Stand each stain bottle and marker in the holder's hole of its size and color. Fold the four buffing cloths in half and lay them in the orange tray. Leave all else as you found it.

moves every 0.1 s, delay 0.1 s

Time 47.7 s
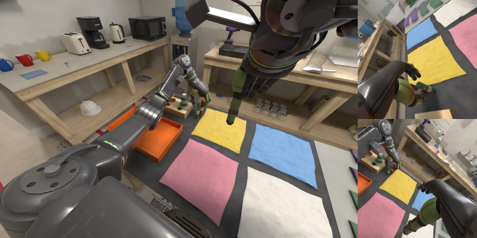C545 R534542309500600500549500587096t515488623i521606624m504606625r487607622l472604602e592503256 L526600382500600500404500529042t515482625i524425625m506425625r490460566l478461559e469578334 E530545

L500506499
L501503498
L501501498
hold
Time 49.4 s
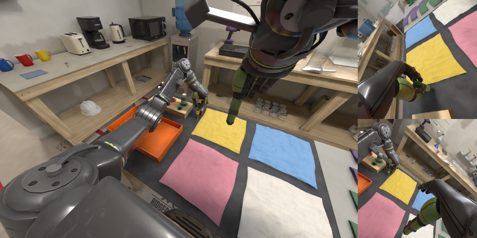C545 R534542309500600500549500587096t515488623i521606624m504606625r487607622l472604602e592503256 L526603382500600500404500529012t515467625i524441626m506440626r490460566l478461559e469580333 E530545

Lt500494498i500502499m500502499
Lt501489496i499503498m500504497r500500497l501499498
hold
Lt501492498r500500497l501499497
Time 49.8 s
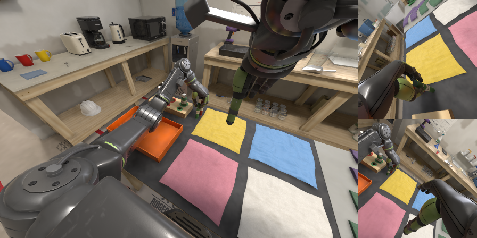C545 R534542309500600500549500587096t515488623i521606624m504606625r487607622l472604602e592503256 L526603382500600500404500529010t515466625i524441625m507440625r490459565l479461558e469580333 E530545

Lr500500497
Ll500500498
Lm499504499r500500497l500500498
L500498499i499504499l500500498
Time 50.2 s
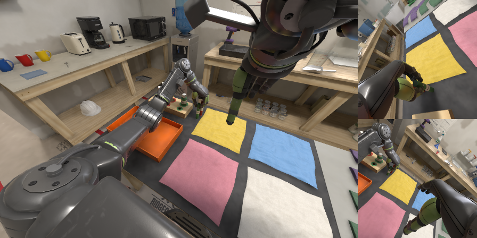C545 R534542309500600500549500587096t515488623i521606624m504606625r487607622l472604602e592503256 L526603382500600500404500529010t515466625i524441625m507440625r490460561l479460556e469580333 E530545

L500495499r500499497l500499498
L500490499t501491497l500499498
L500484498r500499498l500499498
L499479498i499505498r500499498l500499498
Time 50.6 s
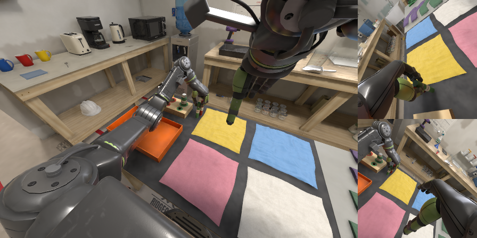C545 R534542309500600500549500587096t515488623i521606624m504606625r487607622l472604602e592503256 L526601382500600500404500529010t515465624i524441625m506441625r490459558l478459553e469579334 E530545

L498473499500499500500m500504498
L494470501500497500500
L485477505500492500500r499499499
L476487508500487500500
